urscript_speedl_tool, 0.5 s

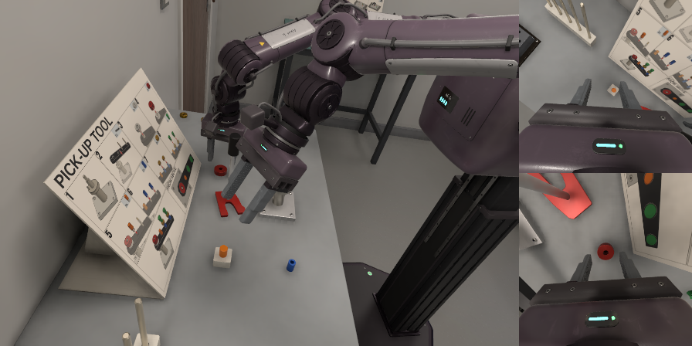R -27 536 723, 0 100 0, -97 0 22, 52. L 19 374 388, -42 87 -26, -54 0 84, 52. Base. Camera 584, 9 62 78, 99 -14 0

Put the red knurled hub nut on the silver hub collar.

speedl(in_tool([-0.001, 0.000, 0.027, 0.00, 0.00, 0.00]), a=5) # right
rq_move(135) # right
speedl(in_tool([0.000, 0.000, 0.000, 0.00, 0.00, 0.00]), a=5) # left
rq_move(134) # left
set_base([0.000, 0.000, 0.000])
